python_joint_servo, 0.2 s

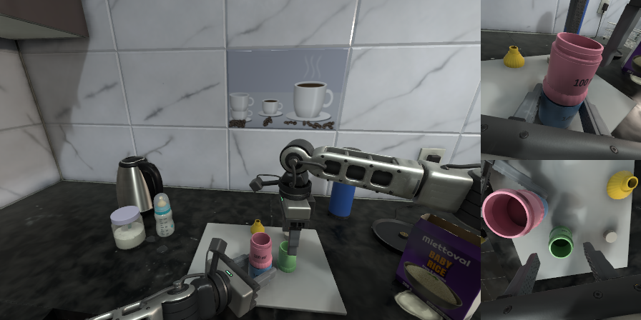R joints 91 58 -87 100 -89 94 -24, 452 -283 95, 0 0 -100, 91 -40 0, 67. L joints 63 10 -93 89 3 -15 -117, 448 -208 41, 37 -89 -26, -93 -38 0, 52. Torso joints 347. Base. Camera 127 -33 440, 88 -34 -35, -36 -93 0
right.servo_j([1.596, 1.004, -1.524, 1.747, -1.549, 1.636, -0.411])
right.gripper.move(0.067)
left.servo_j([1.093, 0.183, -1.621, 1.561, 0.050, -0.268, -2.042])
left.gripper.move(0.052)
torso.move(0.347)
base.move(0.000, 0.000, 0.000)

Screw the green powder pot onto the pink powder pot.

right.servo_j([1.584, 1.002, -1.528, 1.746, -1.557, 1.624, -0.407])
left.servo_j([1.091, 0.181, -1.622, 1.557, 0.050, -0.267, -2.042])
left.gripper.move(0.042)
